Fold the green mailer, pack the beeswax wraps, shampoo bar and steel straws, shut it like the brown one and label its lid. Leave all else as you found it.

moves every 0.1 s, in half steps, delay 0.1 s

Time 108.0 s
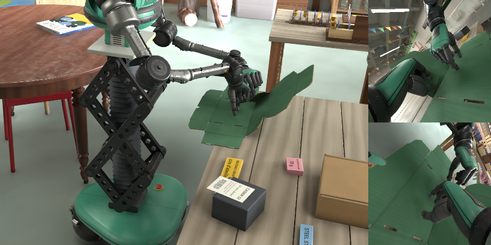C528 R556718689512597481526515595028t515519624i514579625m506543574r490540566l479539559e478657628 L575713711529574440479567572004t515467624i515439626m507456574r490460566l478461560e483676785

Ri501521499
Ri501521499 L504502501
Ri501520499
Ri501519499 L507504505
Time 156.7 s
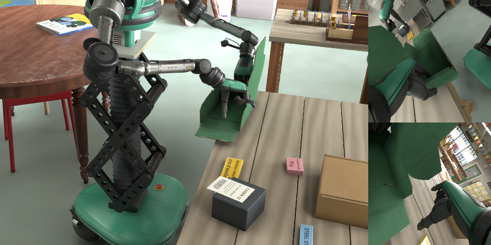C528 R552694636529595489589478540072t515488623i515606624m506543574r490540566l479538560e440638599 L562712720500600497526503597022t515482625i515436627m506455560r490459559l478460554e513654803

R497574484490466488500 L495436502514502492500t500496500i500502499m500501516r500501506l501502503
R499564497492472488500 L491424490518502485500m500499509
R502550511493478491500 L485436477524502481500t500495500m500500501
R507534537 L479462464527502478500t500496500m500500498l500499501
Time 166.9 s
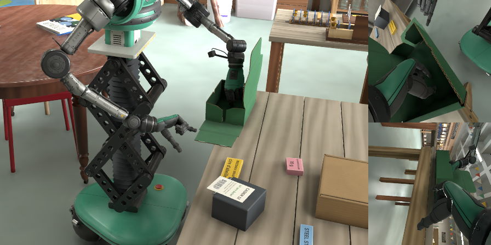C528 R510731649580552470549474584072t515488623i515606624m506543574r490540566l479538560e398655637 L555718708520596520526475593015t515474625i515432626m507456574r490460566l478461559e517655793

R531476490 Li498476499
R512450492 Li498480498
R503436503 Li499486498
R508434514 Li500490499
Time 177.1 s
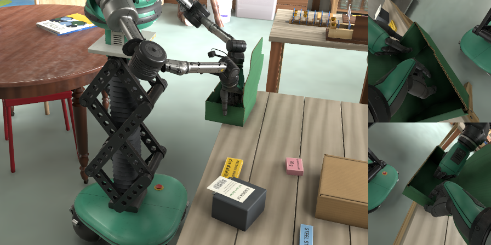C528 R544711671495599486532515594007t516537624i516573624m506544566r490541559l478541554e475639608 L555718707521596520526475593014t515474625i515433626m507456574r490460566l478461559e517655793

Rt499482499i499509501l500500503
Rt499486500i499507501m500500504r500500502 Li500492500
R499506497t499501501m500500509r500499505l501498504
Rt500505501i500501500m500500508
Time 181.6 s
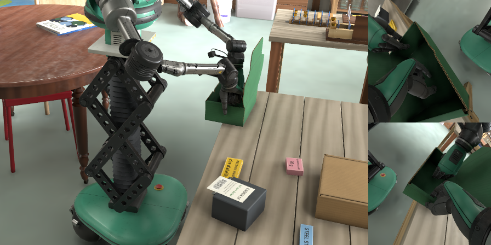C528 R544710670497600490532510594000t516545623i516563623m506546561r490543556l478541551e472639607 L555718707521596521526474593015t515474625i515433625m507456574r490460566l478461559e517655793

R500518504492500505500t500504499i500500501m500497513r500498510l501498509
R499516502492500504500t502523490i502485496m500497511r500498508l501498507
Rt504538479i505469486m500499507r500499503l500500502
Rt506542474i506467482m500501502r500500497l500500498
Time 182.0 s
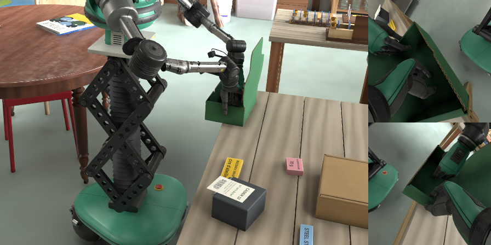C528 R544711671496599485532515594000t516541624i516561624m507543565r490541563l479539557e475638608 L555718708521596520526474593015t515474625i515432625m507456574r490460566l478461559e517655793

Rt506543473i506467481m500502500l501500498
Rm500501500r500500497l501501498
R498514499i506468482m500501500l501501498
R497508497504500501500m500500499r500501497l500500498 Li499489502
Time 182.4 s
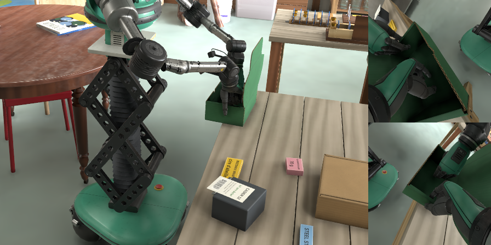C528 R544711671496599485532516594000t516542624i516559623m507545564r490541560l479540554e475638608 L555718708521596521526474593015t515474625i515432625m507456574r490460566l478461559e517655793

R497502497506500500500l500500498
R497496497506500500500
R499490497507500498500i506467481r499501498l500501499 Li499489501
R499484497507500498500
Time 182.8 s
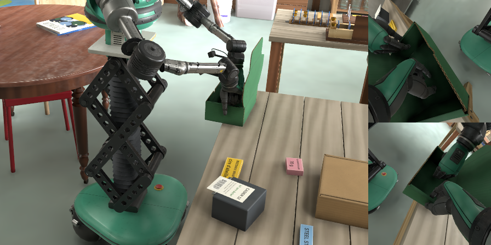C528 R544710670496599489532512594000t516543624i516561624m507545563r491542557l479541552e474638607 L555718707521596520526475593014t515474625i515433626m507456574r490460566l478461559e517655793

R499480497507500498500
R501486498505500498500
Rt506540474i507465479r500501499l500501499
R501502496500500500500 Li498487502
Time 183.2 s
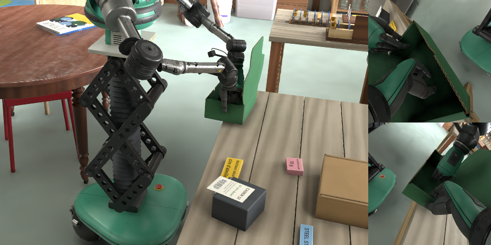C528 R544708671498600493532507595000t516544624i516561624m507546563r490542556l478541551e472637606 L555718707521596520526475593014t515474625i515434625m507456574r490460566l478461559e517655793

R501510496
R501514498497500501500
R500514500
R500508500
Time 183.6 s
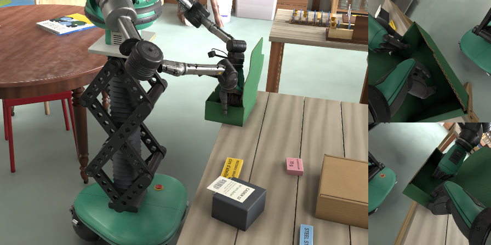C528 R544711670498600492532509594000t516543624i516561624m507545562r490543555l478542551e472638606 L555718707521596520526475593015t515474625i515432626m507456574r490460566l478461559e517655793

hold
hold
R500508500t505535480i506472485 L502496507502504501500
Rt504530484i505476489 L502478511502508501500
Rt503526487i504480491 L502440507
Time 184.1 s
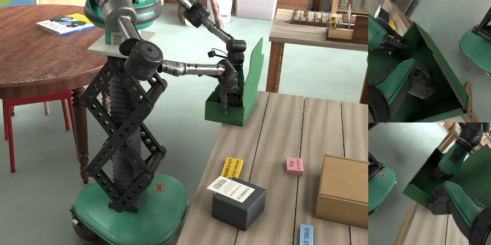C528 R544711670498600492532508594000t516543624i516561624m507545562r490543555l478542551e472638607 L555718708521596521527474593016t515474625i514429626m507456574r490460566l478461559e517655793

Rt502524489i503482493 L504408506t500502500i501504499
Rt502522490i503484494 L511404523i501508499
Rt502521491i502485495 L518420543499500504500t500501500i501508499
Rt502520491i503486495 L520456548491502514500
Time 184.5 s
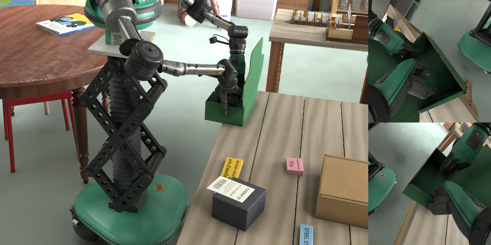C528 R544711670498600492532508594000t516543624i516561624m507545562r490543555l478542551e472638607 L556702711522596520529474592019t515475625i514426626m507456574r490460566l478461559e520650797

Rt501515494i502490496 L521492542481502523500t500501500i500502499
R498512499504502501500t500505498i500496499 L521518536475502527500
R497514501507502498500t500499500i499500500m500500501 L523530534473502526500
R495516502510502497500i500501500m500500501 L517550528480502520500
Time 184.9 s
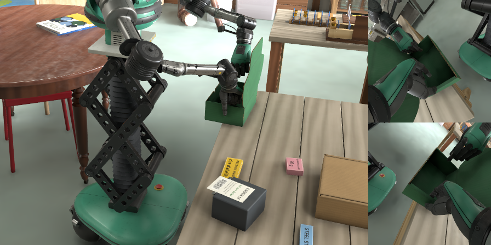C528 R544711671498600493532507594000t516542624i516561624m507545561r490543555l478542551e472638607 L560698719509599508533489594018t515476625i515431625m507456574r490460566l478461559e518648804

R493518502510502497500t500500499i500503500m500500501 L513566518487500512500
R491520501511502500500t500500499i500503500m500500501 L506564507
R491522501509502499500t500500499i500503500 L501550503
R491522501506502500500i500501500 L499530502
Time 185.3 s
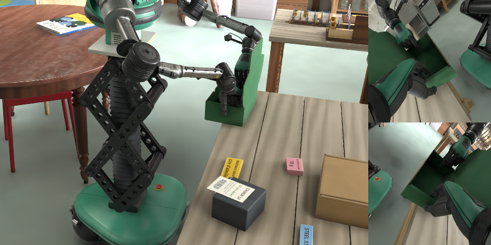C528 R544711671501600500534499594003t515537625i516564624m507546560r490543555l478542551e469639606 L562709723499600497534504594018t515476625i515431625m507456573r490460566l478461559e515652803

Rt500501500i499501502m499498515r500497511l501497509 Lt500495500i500504500
Rt500501500
Ri499498501 Lt500495500i500504500
R492526499499498504500i500494500 Lt500495500i500504500
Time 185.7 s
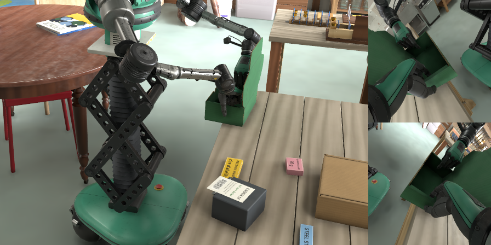C528 R544711672503600504535496594005t515535625i515566626m506543564r490540564l479539558e468640606 L562711722500600496534504594013t515473625i515433625m507456568r490460566l478461559e515652803

Ri501493500 Lt500495500i500504500
Ri501493500 Lt500495500i500504500
Ri501493500 Lt500500499i501504500
Ri500493500m500501509 Lt500500499i501504500
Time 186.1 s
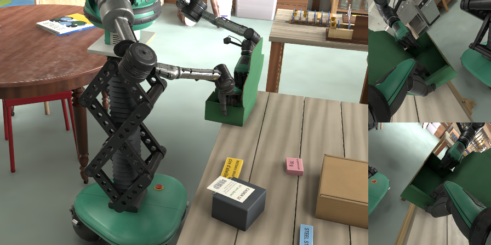C528 R544710671503600504534495594000t515536625i516560626m506542565r490540566l479539560e468639605 L562711722500600496534503594007t515469625i515438625m507456568r490460566l478461559e515652803

Rt501505499i501494498 Li500504500
Rt501512496i502488495m500501506r500500498l500500498 Lt500501500i500504500
Rt502518493i503482491m500502503r500500497 Li500505500
Rt502518493i503481492m500502501r500500497l501500497 Li501505500
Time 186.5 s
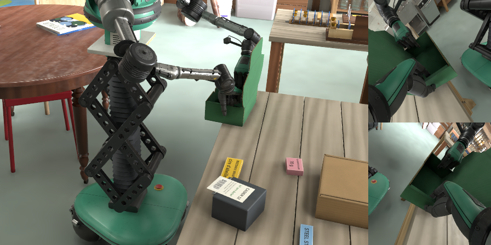C528 R544711672504600504534495594000t515537624i516557626m506542565r490540566l479539559e468640605 L562711722500600496534503594005t515469624i516442625m507456568r490460566l478461559e515652803

Rt502519493m500501500r500500497 Li501505500
R494524500r500500497l501501498 Lt500497499i500502499
Rm500500501r500500497l500500498 Lt501491498i501507497m500501504r500500499l501499499
Rr500500497l500500498 Lt501485496i502513494m500501502r500500497l501499497
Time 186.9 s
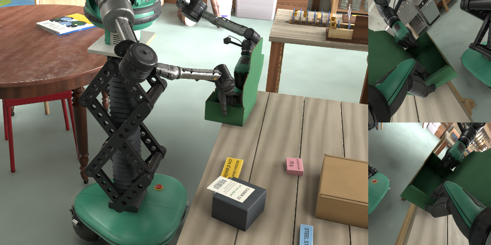C528 R544711672503600504534496594000t515537624i516556625m507545563r490540562l479540556e468640606 L562711722500600496534503594003t515469624i516447626m507456568r490460566l478461559e515652803

Lt502482494i503517492m500500499
Rm500499500r500501497l500501498 Lm500500498r500500497l501500498
Lt502482494m500500498r500500497l500500498
Lm500501498l500500498
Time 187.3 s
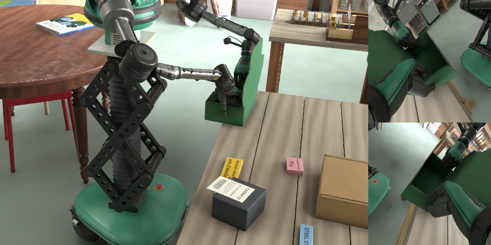C528 R544711672503600503534496594000t515537624i516556625m507546562r490540559l479540553e468640606 L562711722500600497534503594001t516467624i522448625m507454566r490460563l479460556e515652803

Rr500501499l500501498 Li497517492r500500497l500500498
Lm500501499l500499498
Lt502484495r500499497l500499498
Rr499501499
